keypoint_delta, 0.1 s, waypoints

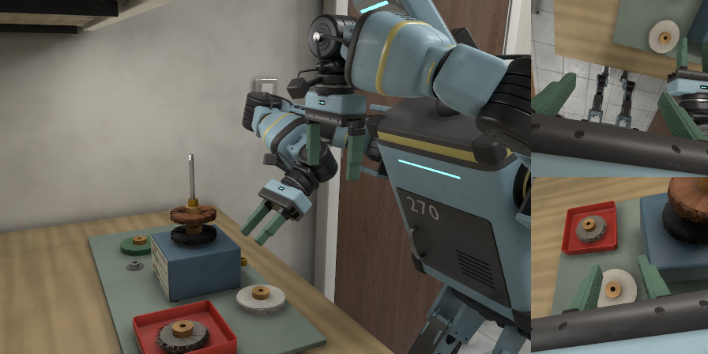R -22 354 900, -65 64 -40, -53 0 85, 48. L 114 181 780, 0 100 0, -44 0 90, 110. Base. Camera 507, 0 25 97, 100 -1 0

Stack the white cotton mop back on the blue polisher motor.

R520568464489500505495500519 L500501500 B500500500
